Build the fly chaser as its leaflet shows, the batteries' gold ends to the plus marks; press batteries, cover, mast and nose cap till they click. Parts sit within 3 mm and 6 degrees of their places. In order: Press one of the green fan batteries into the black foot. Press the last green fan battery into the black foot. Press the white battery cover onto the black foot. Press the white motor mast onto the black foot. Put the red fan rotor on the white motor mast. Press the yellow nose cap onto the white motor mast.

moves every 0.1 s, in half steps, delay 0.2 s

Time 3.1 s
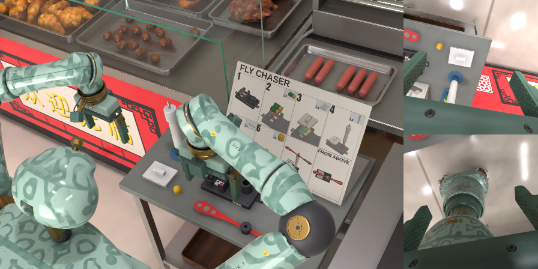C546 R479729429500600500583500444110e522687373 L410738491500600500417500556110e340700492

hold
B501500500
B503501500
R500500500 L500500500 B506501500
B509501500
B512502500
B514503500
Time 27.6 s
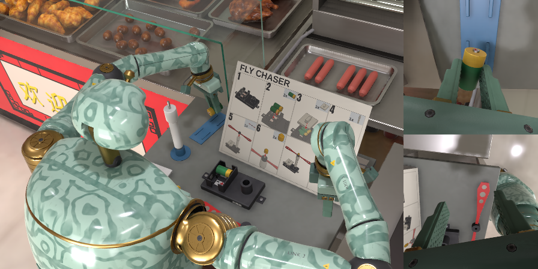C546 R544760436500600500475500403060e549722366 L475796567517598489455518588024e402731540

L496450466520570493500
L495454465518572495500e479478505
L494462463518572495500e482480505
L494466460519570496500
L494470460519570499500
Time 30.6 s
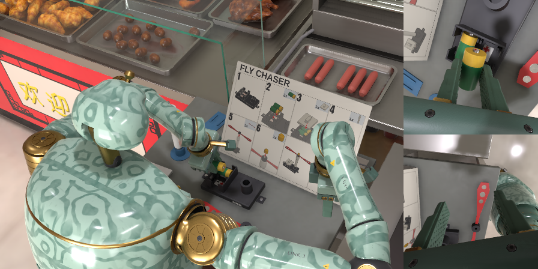C546 R544760436500600500475500403060e549722366 L476794499518594528452533419024e413746533

hold
hold
hold
L499500498502500499500
L499504498
L497508500503500498500
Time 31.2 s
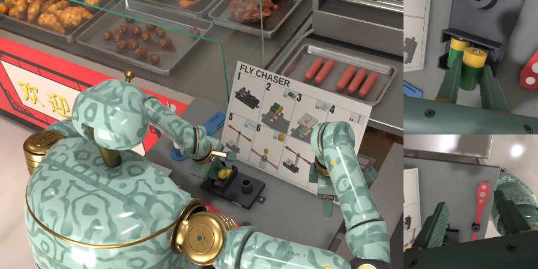C546 R544760436500600500475500403060e549722366 L476797498518594528448533422024e413748533

L497510500
L499510498500500497500
L500510500
L497510500
L497510500
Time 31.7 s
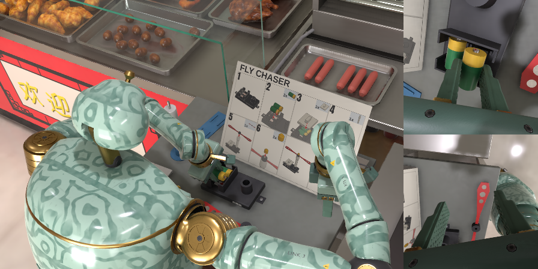C546 R544760436500600500475500403060e549722366 L476800498520593530448536422024e412751532

L500510500
L500510500
L499510498
L499510498
L500510500
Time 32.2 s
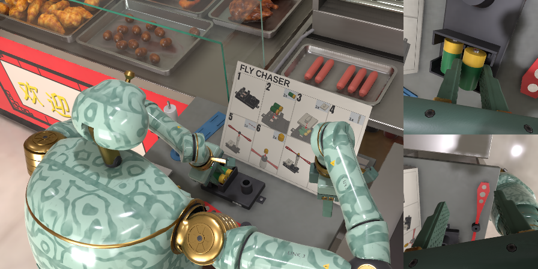C546 R544760436500600500475500403060e549722366 L476803498520593530448536422024e412753532

L500510500
L499510498500500500500
L499512498
L499516498
L498516497
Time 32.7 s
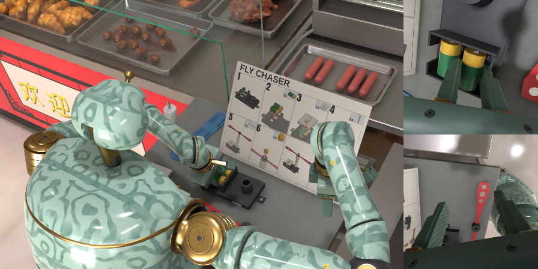C546 R544760436500600500475500403060e549722366 L476805499521593530448537423024e411754531

hold
hold
hold
L498514497
L498516497
hold
L498518497
L498520497
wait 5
L497504495
L497488495498498501500
L497472492
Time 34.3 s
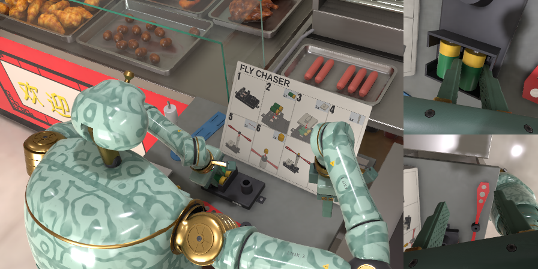C546 R544760436500600500475500403060e549722366 L476805499520593531448537423024e411754531

L498460494499498498500e507476503
L499474496e503488500
hold
hold
hold
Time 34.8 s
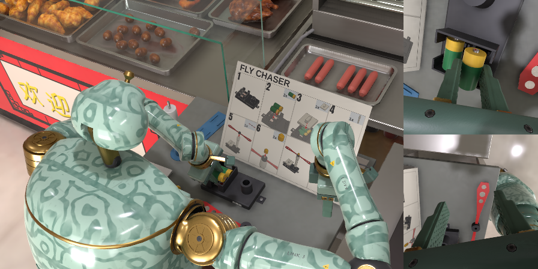C546 R544760436500600500475500403060e548722366 L476800498520593530449536422024e413751532

L498488501495502503500
L500478503493502507500
L500484503495502506500
hold
hold
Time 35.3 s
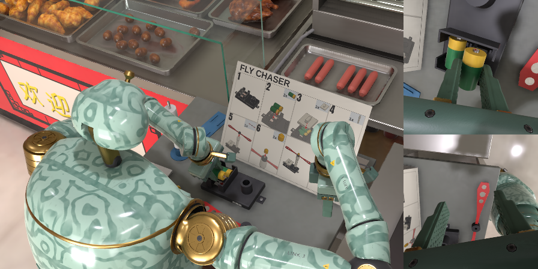C546 R544760436500600500475500403060e549722366 L476797498517595526447531421024e413748533

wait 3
L500500500
hold
hold
L499500498
L499504498
L499508498499498498500
L499510498
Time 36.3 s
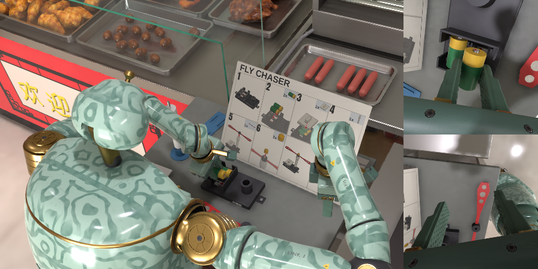C546 R544760436500600500475500403060e549722366 L476797498516595526447530421024e413749533

L499510498
L500510500
L500510500502500499500
L499510498
L499510498
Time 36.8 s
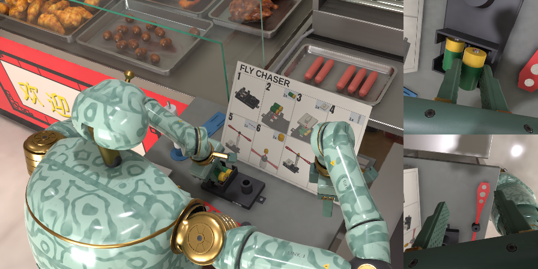C546 R544760436500600500475500403060e549722366 L476800498517595525447531421024e412751532

L498510501
L498510501
L499510498
L499510498
L500510500
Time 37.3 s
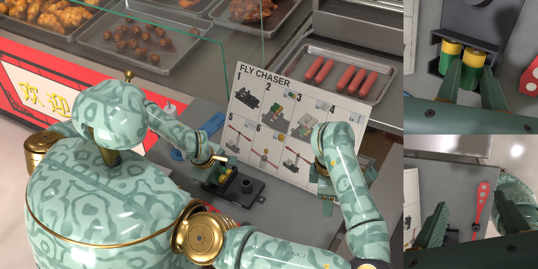C546 R544760436500600500475500403060e549722366 L476804498517595526448531421024e411754532

L499512498
L499514498
L499514498
L499514498
hold
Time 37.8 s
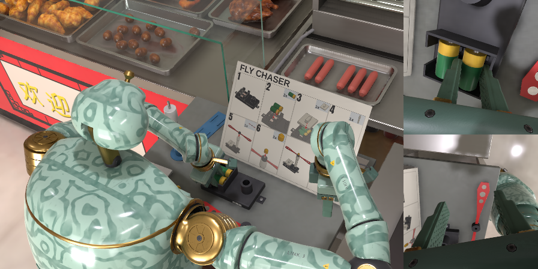C546 R544760436500600500475500403060e549722366 L476806499518595526448532421024e411755531

hold
L498514497498498501500
hold
hold
hold
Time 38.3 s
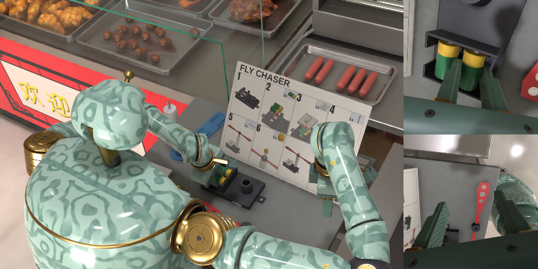C546 R544760436500600500475500403060e549722366 L476806499518595526447532421024e411755531

hold
L498516497
L498518497
hold
L498520497
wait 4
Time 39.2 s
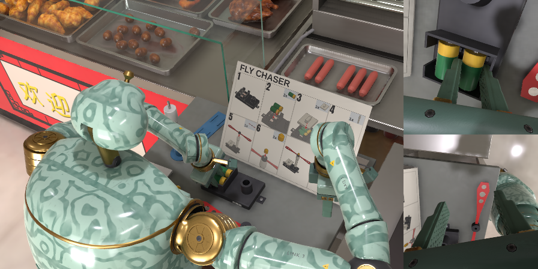C546 R543760436500600500475500403060e549722366 L476806499518595526447532421024e411755531

L498512497
L498504497
L498498497
L499494496
L499492496
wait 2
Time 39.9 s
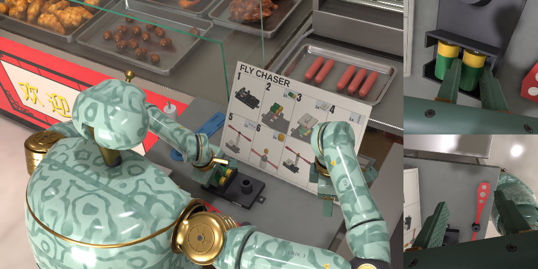C546 R544760436500600500475500403060e549722366 L476806499517595526447531421024e411755531

hold
L499498498500500500500
hold
hold
hold
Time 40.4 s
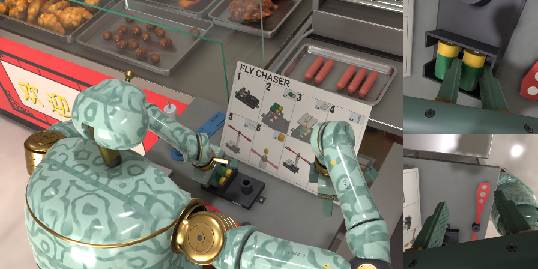C546 R544760436500600500475500403060e548722366 L476806499517595526447531421024e411755531

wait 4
L500500500500500500510
L500500500500500500505
hold
L498500497
L498496497
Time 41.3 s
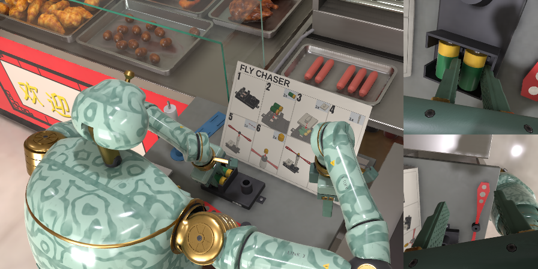C546 R544760436500600500475500403060e549722366 L476806499517595526447531421027e411754531

L495484493
L493470490496498501500
L493470490484498511500
L495476493471500521500
L502482499469500522500
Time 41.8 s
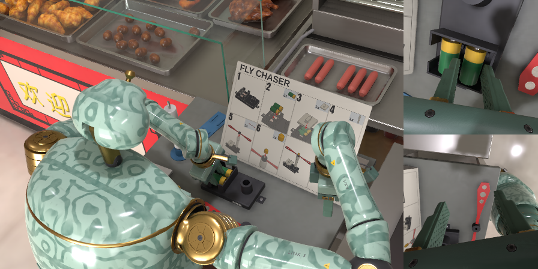C546 R544760436500600500475500403060e549722366 L475801498513597520447524419029e412751532

L503488505472500520500
L503494505482500510500
hold
hold
L499500498502500499470
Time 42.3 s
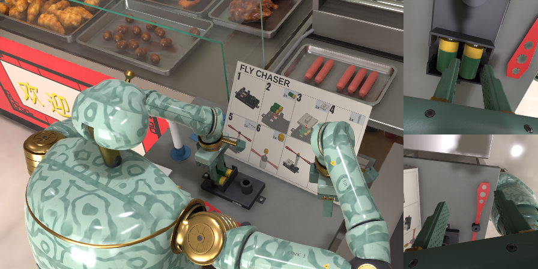C546 R544760436500600500475500403060e548722366 L476798498500600499445500416029e412749533

L500504500
L498508501501500502500
L498508501
L500510500
L499510498
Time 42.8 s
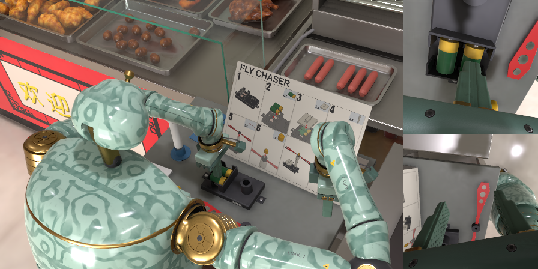C546 R544760436500600500475500403060e549722366 L476800498500600500445500416000e412750533

L499510498
L500510500
L500514500
L500514500
L499516498
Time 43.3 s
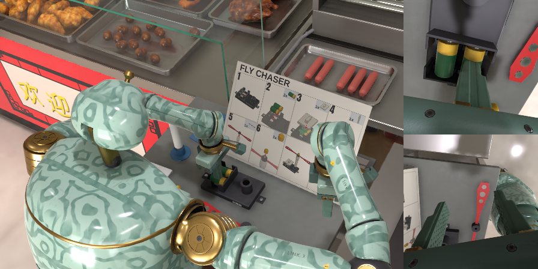C546 R544760436500600500475500403060e549722366 L476802498500600500445500416000e412751532

L499518498
L501500502
hold
hold
hold
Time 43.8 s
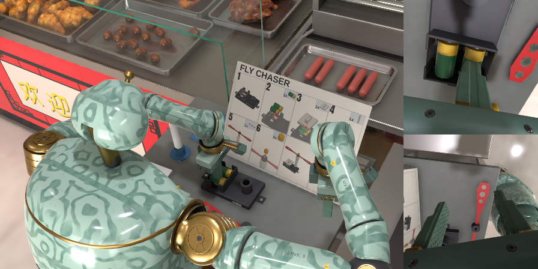C546 R544760436500600500475500403060e549722366 L476802498500600500445500416000e412751532

hold
hold
L499484498
L499470498
L499478498
hold
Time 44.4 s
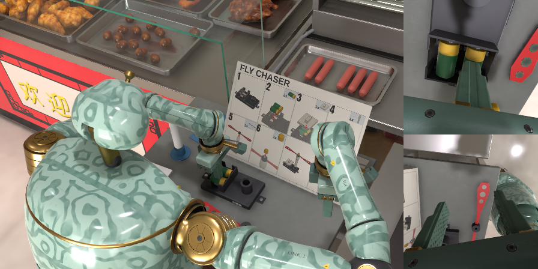C546 R544760436500600500475500403060e549722366 L476800498500600500445500416000e412749533

hold
L476490504500500500536
L450482508
L422476514500498500500
L401474518
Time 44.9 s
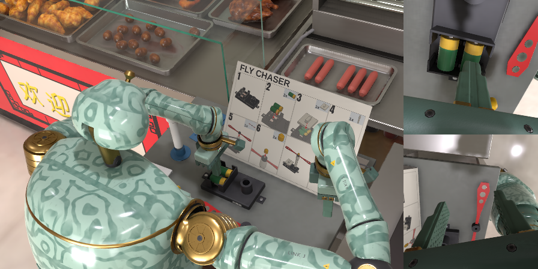C546 R544760436500600500475500403060e549722366 L473797499500600500445500416025e408747535

L389478526501496502500
L386484533501494502500
L388496542500496503500
L391510547500496503500
L403526543500496503500
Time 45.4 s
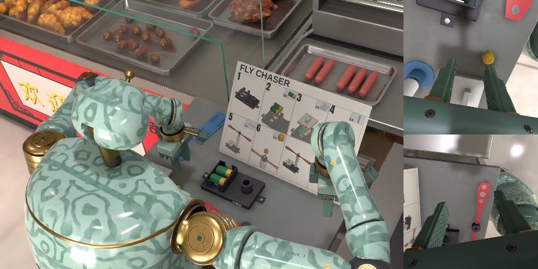C546 R544760436500600500475500403060e548722366 L445791506501600501448501414036e378742543

L423540537500496503500
L454546522
L481542508
L495526503
L500508500
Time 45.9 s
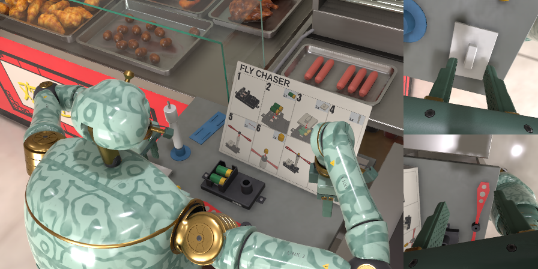C546 R544760436500600500475500403060e548722366 L425801515500600500451500413036e356748539

hold
hold
L498516501
L498534501
L497538500500502497500
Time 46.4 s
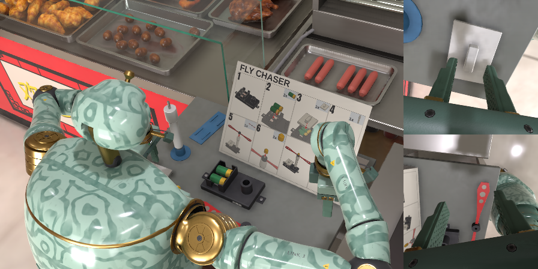C546 R544760436500600500475500403060e549722366 L425803515500600500451500413036e356749538

L497534500
L498520501
hold
hold
hold
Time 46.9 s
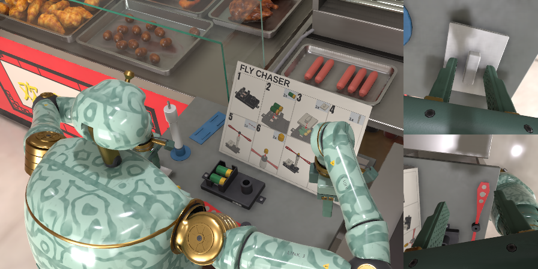C546 R544760436500600500475500403060e549722366 L424812515500600500450500413036e354753536

L499498498500500500464
hold
hold
hold
L500490500
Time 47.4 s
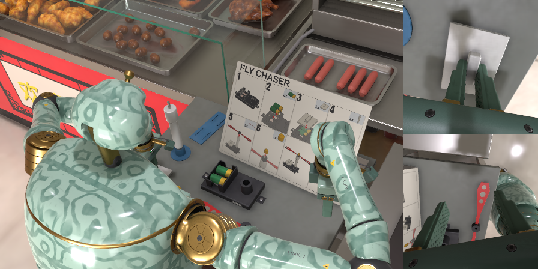C546 R544760436500600500475500403060e549722366 L424812515500600500450500413012e354753536

L502474499500496500500
L511454492500484500500
L530436484498468501500
L548432474498452501500
L564442465498442501500
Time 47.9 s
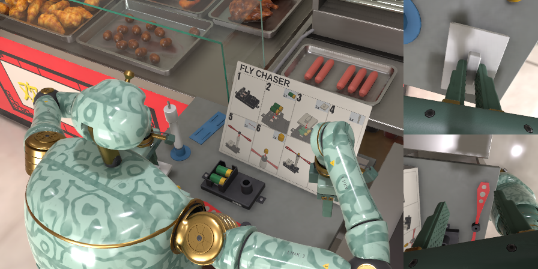C546 R544760436500600500475500403060e549722366 L428802514501600500462500408012e359748539

L571454462498436501500
L575464464498432501500
L579470469497432500500
L579474474499432498500
L584480480499430498500
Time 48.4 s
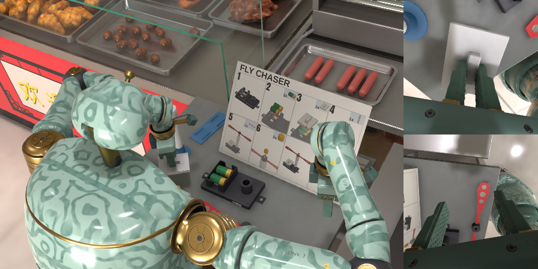C546 R544760436500600500475500403060e549722366 L448790505499600500523500403012e386736543

L590484486499432498500
L594494491499438498500
L593508493499444498500
L574524497499456498500
L540538498499472498500
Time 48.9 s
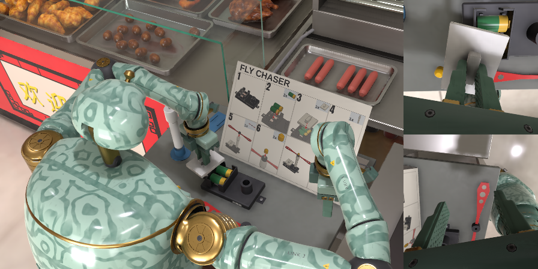C546 R544760436500600500475500403060e549722366 L473787501499600500575501434012e410729537

L514534500500486497500
L501516502
L497504500500500500500
hold
hold
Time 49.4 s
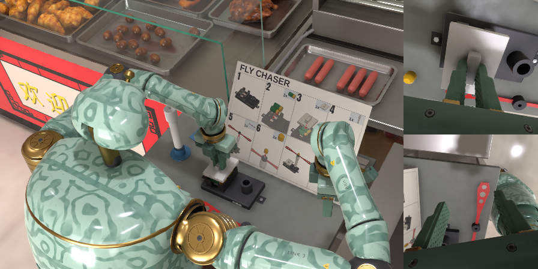C546 R544760436500600500475500403060e549722366 L478793501500600500583500445012e414732535

L500502500
L499506498503500500500
L498508497504500499500
L498508497504500499500
L499510498504500502500
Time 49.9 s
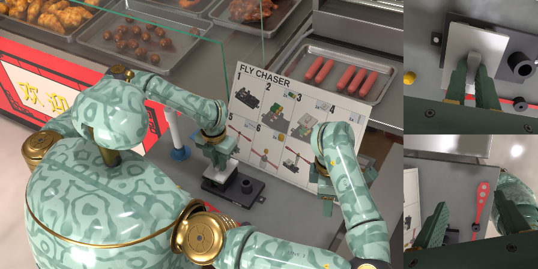C546 R544760436500600500475500403060e549722366 L478795501500600502583501445012e415733534

L499510498503500500500
L499510498
L498510501
L498510501
L500510500
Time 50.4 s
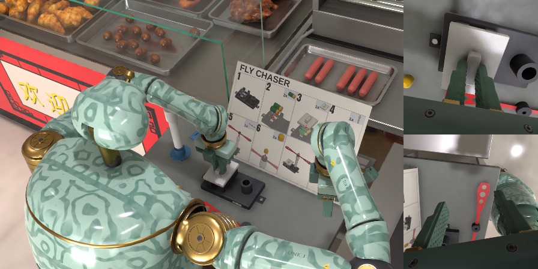C546 R544760436500600500475500403060e549722366 L478798501500600504583502445012e415734534

L499510498
L499510498
L497512500
L497516500
L497520500
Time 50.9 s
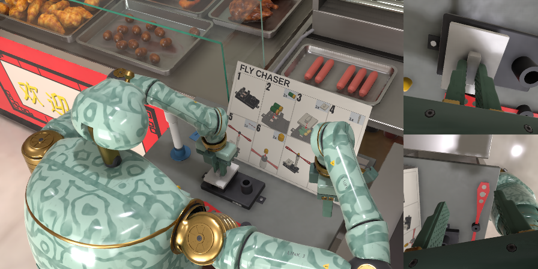C546 R544760436500600500475500403060e549722366 L478800501500600504583502445012e415736534

hold
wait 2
L499512498
L499506498
L499500498
L499496498
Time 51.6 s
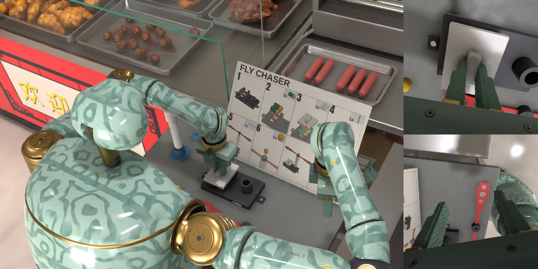C546 R544760436500600500475500403060e549722366 L478800501500600504583502445012e415736534

L499494498
hold
hold
L499498498
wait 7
L499498498500500500540
L499498498500500500540
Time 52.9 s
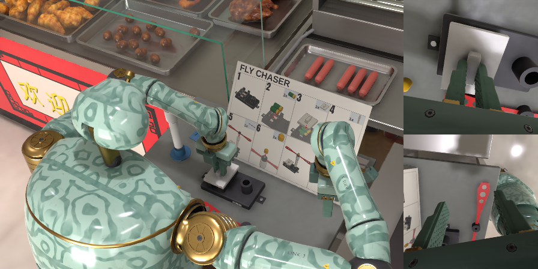C546 R544760436500600500475500403060e549722366 L478800501500600504583502445012e415736534

L500500500500500500524
hold
L498496501
L497480500
L497460500
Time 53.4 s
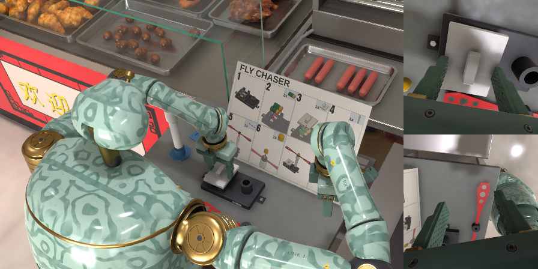C546 R544760436500600500475500403060e549722366 L478800501500600503583502445057e415736534

L495438503
L490420510
L477408523
L463402538
L451406549
